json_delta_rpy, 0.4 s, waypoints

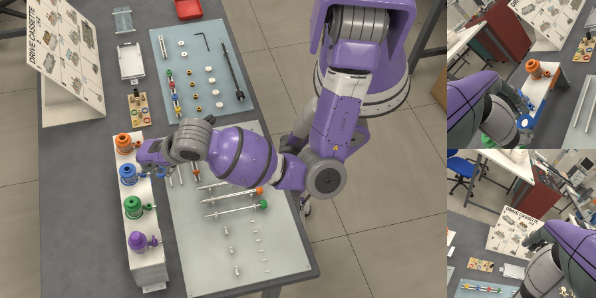R 355 3 480, 0 0 -100, 100 0 0, 96, tips 15 -12 123, 21 106 124, 4 106 125, -13 107 122. L 403 363 192, -1 0 -100, -96 28 1, 21, tips 15 -29 124, 24 -65 126, 7 -65 125, -10 -42 59. Base. Camera 191 944 1141, 6 -57 -82, -99 -11 0

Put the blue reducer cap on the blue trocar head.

{"right": {"position": {"x": 0.4, "y": -0.3, "z": -0.6}, "rotation": {"roll": 0.0, "pitch": 0.2, "yaw": 0.0}}, "left": {"position": {"x": 82.9, "y": -8.5, "z": -6.4}, "rotation": {"roll": 0.0, "pitch": -0.8, "yaw": -8.3}, "grip": 0.07, "thumb": {"thumb_x": 0.8, "thumb_y": -6.7, "thumb_z": -1.6}, "index": {"index_x": -0.6, "index_y": 4.2, "index_z": -0.9}, "middle": {"middle_x": -0.1, "middle_y": 2.6, "middle_z": -0.8}, "ring": {"ring_x": 0.0, "ring_y": 0.0, "ring_z": -0.1}}, "base": {"forward": 0.2, "left": 0.0, "turn_left": 0.0}}
